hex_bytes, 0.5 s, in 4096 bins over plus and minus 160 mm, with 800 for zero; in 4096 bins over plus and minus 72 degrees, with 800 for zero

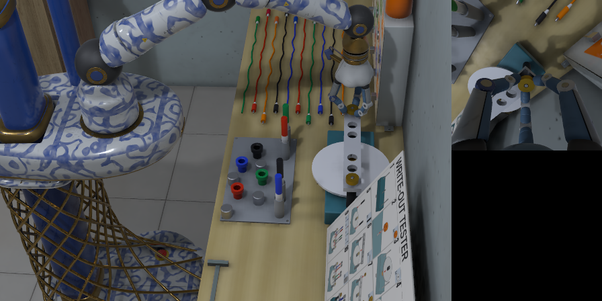R 230 1166 1381, 0 100 0, 99 0 12, 25, tips 0 -20 146, 15 12 145, -20 8 146. Base. Camera 1302, -5 68 73, 100 7 0

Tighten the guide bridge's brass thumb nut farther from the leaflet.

7F37FB7F9800800807BCD80078481388F83A81E79884D817800800800
